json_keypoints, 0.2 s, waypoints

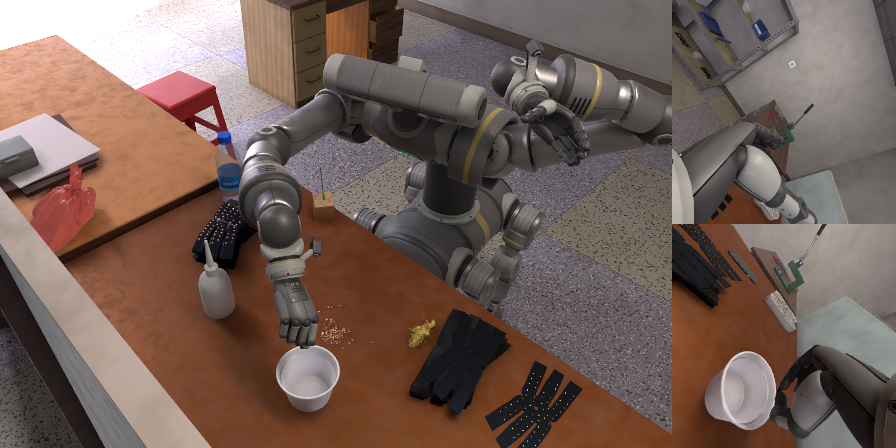R 897 152 903, 32 2 -95, 35 93 14, 0, tips 15 28 91, 15 46 92, 5 36 57, -8 35 50, -18 34 46. L 526 377 1221, 96 25 13, 20 -93 30, 81, tips 13 10 103, 18 -89 104, 3 -89 105, -11 -90 102, -24 -88 86. Camera 1325 572 1687, -60 -47 -65, -61 79 0
{"right": {"points": [858.7, 149.3, 1016.2, 893.8, 142.7, 901.2, 900.9, 161.6, 904.1], "thumb": [14.5, 28.3, 90.6], "index": [15.5, 46.3, 92.2], "middle": [5.3, 36.4, 56.7], "ring": [-8.3, 34.6, 50.3], "little": [-18.0, 33.9, 45.8]}, "left": {"points": [411.3, 346.7, 1204.7, 536.5, 329.8, 1235.7, 516.2, 423.6, 1205.7], "thumb": [12.6, 10.3, 103.3], "index": [17.8, -89.0, 104.3], "middle": [3.3, -89.5, 105.3], "ring": [-10.6, -90.1, 102.1], "little": [-23.6, -87.9, 85.7]}}

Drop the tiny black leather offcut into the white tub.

{"right": {"points": [855.6, 170.8, 986.2, 890.9, 164.6, 871.2, 897.9, 183.3, 874.1], "thumb": [14.7, 31.1, 89.3], "index": [16.6, 43.3, 90.3], "middle": [5.2, 36.4, 57.3], "ring": [-8.3, 34.8, 50.0], "little": [-17.7, 34.0, 45.9]}, "left": {"points": [411.0, 346.7, 1205.0, 536.2, 329.7, 1236.0, 516.0, 423.5, 1206.0]}}
